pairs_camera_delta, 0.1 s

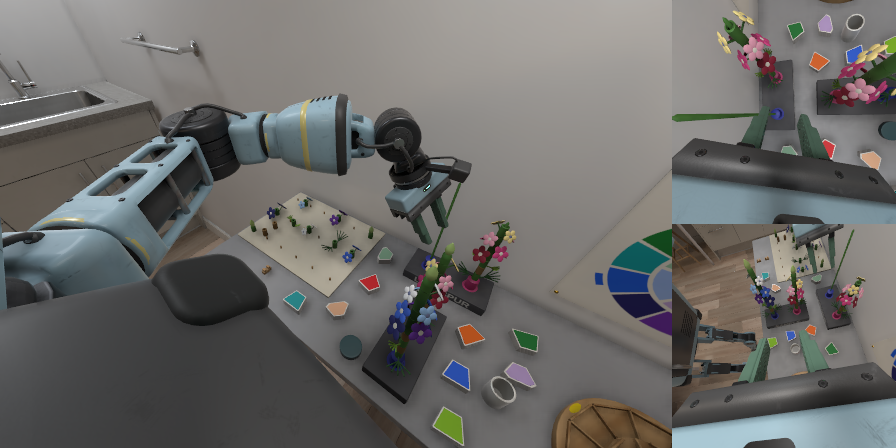R 307 77 206, -54 27 80, 61 -53 59, 42. L 194 11 505, 47 74 48, -74 63 -24, 40. Base. Head 44 42. Camera 525, 0 -74 -67

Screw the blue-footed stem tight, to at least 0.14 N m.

R: position x=+0 y=+1 z=+1 rotation rx=+0.0 ry=-0.1 rz=+0.0 | L: position x=-2 y=+11 z=+11 rotation rx=-3.3 ry=-5.5 rz=-7.4 | base forward=+0 left=+0 turn_left=+0.0
